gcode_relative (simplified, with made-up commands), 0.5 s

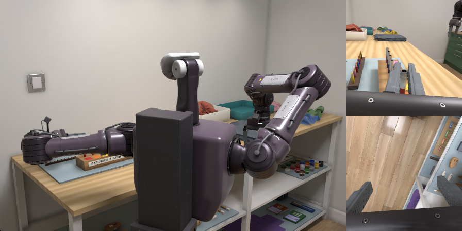R 489 -150 141, 0 0 -100, 0 100 0, 110. L 264 586 155, 74 -67 -1, -67 -74 -1, 11. Base. Camera -923 -394 621, 88 40 -24, 41 -91 0

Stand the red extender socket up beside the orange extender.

T2 G91 G1 X0.4 Y-0.4 Z-29.4 A0.0 B0.0 C0.0 S0.2
